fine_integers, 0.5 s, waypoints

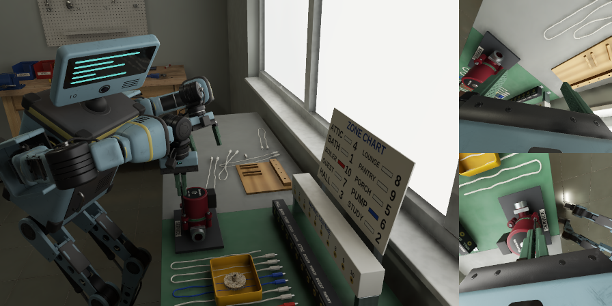R 485 -96 172, 0 0 -100, -88 -47 0, 4. L 446 192 199, 32 -15 -94, 42 91 0, 110. Base. Camera 997 -986 737, -33 85 -40, 94 35 -4
48538,-9568,17206,-26897,16223,-61,436,44581,19158,19930,6053,27239,-1108,10987,0,0,0

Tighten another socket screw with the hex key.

48367,-9943,17170,-31367,-1410,-31,25,44607,19141,19877,5922,27266,-1174,10987,1,-9,0
